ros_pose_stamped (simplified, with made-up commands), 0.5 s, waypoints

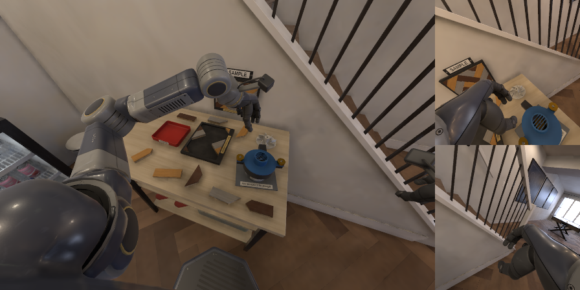R 407 -348 239, 48 -8 -88, 55 -75 37, 34, tips 15 22 124, 24 71 125, 7 72 125, -10 40 65, -21 39 59. L 516 49 242, 1 -32 -95, -99 13 -5, 34, tips 15 -22 124, 24 -70 125, 6 -71 125, -10 -40 66, -22 -39 59. Base. Head 20 47. Camera 108 27 556, 64 24 -73, 34 -94 0
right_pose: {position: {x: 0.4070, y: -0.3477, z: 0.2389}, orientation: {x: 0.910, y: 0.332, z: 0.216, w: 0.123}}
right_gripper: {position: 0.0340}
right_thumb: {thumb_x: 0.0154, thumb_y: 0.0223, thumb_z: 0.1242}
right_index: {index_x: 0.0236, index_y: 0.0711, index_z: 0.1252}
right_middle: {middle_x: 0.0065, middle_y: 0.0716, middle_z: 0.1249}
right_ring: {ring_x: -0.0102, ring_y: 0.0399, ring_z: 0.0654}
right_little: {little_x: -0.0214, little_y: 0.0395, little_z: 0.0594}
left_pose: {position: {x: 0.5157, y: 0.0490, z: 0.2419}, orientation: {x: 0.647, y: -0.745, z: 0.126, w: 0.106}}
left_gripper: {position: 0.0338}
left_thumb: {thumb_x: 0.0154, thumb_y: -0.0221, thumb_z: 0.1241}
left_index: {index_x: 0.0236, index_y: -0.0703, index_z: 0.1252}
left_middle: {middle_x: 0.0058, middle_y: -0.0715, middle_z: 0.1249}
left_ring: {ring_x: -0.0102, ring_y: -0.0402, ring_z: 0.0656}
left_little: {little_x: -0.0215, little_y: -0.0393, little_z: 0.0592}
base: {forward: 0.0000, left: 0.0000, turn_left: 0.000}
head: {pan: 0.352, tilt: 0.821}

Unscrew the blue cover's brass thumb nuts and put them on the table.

right_pose: {position: {x: 0.4517, y: -0.2913, z: 0.2179}, orientation: {x: 0.868, y: 0.453, z: 0.143, w: 0.146}}
right_gripper: {position: 0.0378}
right_thumb: {thumb_x: 0.0154, thumb_y: 0.0203, thumb_z: 0.1242}
right_index: {index_x: 0.0236, index_y: 0.0731, index_z: 0.1252}
right_middle: {middle_x: 0.0065, middle_y: 0.0736, middle_z: 0.1249}
right_ring: {ring_x: -0.0102, ring_y: 0.0399, ring_z: 0.0664}
right_little: {little_x: -0.0216, little_y: 0.0395, little_z: 0.0590}
left_pose: {position: {x: 0.5060, y: 0.0526, z: 0.2232}, orientation: {x: 0.364, y: -0.924, z: 0.113, w: 0.032}}
left_gripper: {position: 0.0380}
left_thumb: {thumb_x: 0.0154, thumb_y: -0.0201, thumb_z: 0.1241}
left_index: {index_x: 0.0236, index_y: -0.0733, index_z: 0.1252}
left_middle: {middle_x: 0.0068, middle_y: -0.0735, middle_z: 0.1249}
left_ring: {ring_x: -0.0102, ring_y: -0.0401, ring_z: 0.0654}
left_little: {little_x: -0.0216, little_y: -0.0392, little_z: 0.0597}
head: {pan: 0.350, tilt: 0.821}
